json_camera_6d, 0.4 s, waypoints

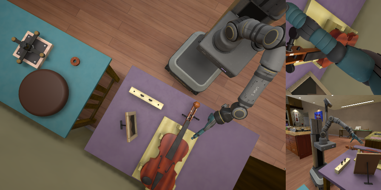R 254 131 924, -86 -21 47, -12 97 21, 81, tips 103 6 30, 23 121 82, 4 129 86. Base. Camera 1108, 0 -8 -100
{"arm": {"position": [0.254, 0.131, 0.924], "rotation": [0.496, -0.129, 0.859, -0.118, 0.970, 0.214], "gripper": 0.081, "thumb": [0.103, 0.006, 0.030], "index": [0.023, 0.121, 0.082], "middle": [0.004, 0.129, 0.086]}, "base": [0.000, 0.000, 0.000]}

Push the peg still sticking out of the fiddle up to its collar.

{"arm": {"position": [0.257, 0.138, 1.001], "rotation": [0.359, -0.352, 0.864, 0.016, 0.929, 0.371], "gripper": 0.081, "thumb": [0.103, 0.006, 0.030], "index": [0.023, 0.122, 0.080], "middle": [0.004, 0.129, 0.086]}, "base": [0.000, 0.000, 0.000]}
